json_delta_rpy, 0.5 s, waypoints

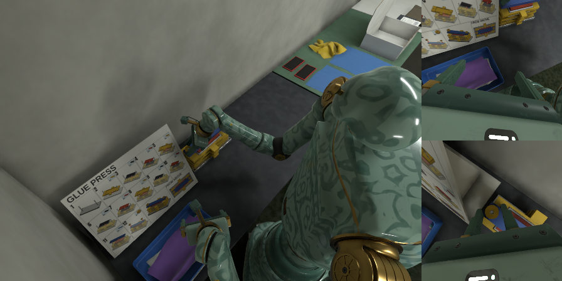R 540 -205 113, 48 14 -87, 30 -95 0, 40. L 400 109 214, 27 -57 -78, -90 -44 1, 110. Base. Camera 315 383 992, 13 -59 -80, -98 -21 0

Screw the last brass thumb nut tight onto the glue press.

{"right": {"position": {"x": -0.1, "y": -0.4, "z": -0.7}, "rotation": {"roll": -0.3, "pitch": 0.6, "yaw": 35.0}}, "left": {"position": {"x": -0.1, "y": 0.2, "z": -0.1}}}
